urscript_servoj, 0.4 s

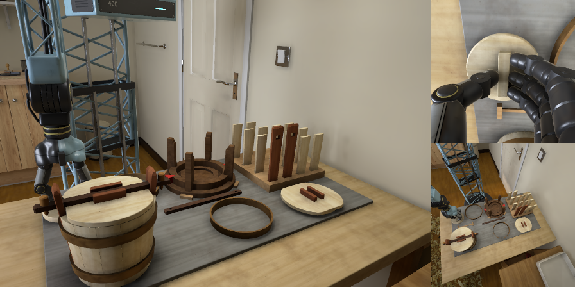R joints 47 76 -2 110 -18 -5 -98, 383 -378 49, 0 0 -100, 37 93 -1, 13, tips 0 -18 174, 30 18 177, 0 18 177, -30 18 177. Torso joints 866. Base. Camera 1130 -681 471, -59 73 -34, 77 63 3
servoj([0.8240, 1.3178, -0.0363, 1.9121, -0.3170, -0.0934, -1.7121])
rq_move(234)
set_thumb([0.000, -0.018, 0.174])
set_index([0.030, 0.018, 0.177])
set_middle([0.000, 0.018, 0.177])
set_ring([-0.030, 0.018, 0.177])
set_torso([0.866])
set_base([0.000, 0.000, 0.0000])

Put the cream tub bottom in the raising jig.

servoj([0.8215, 1.2908, -0.0378, 1.9356, -0.3193, -0.0905, -1.7087])
rq_move(255)
set_thumb([0.000, 0.003, 0.164])
set_index([0.030, 0.006, 0.173])
set_middle([0.000, 0.006, 0.173])
set_ring([-0.030, 0.006, 0.173])
